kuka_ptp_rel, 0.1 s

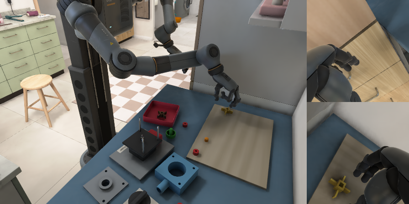R joints 47 18 -53 74 14 -74 67, 676 -35 76, -1 -1 -100, 99 -17 -1, 52, tips 17 12 124, 27 81 125, 6 81 124, -13 40 67. L joints 15 92 -52 141 -162 53 -97, 345 236 47, 1 0 -100, -100 0 -1, 96, tips 17 13 122, 29 -106 123, 6 -107 125, -18 -107 121. Torso joints 768. Camera 727 -861 580, -36 75 -56, 90 44 1

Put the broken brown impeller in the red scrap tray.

R: PTP_REL {A1 0.56, A2 -0.51, A3 -0.04, A4 -1.14, A5 0.26, A6 0.45, A7 -0.29}
R: GRIP(52.4)
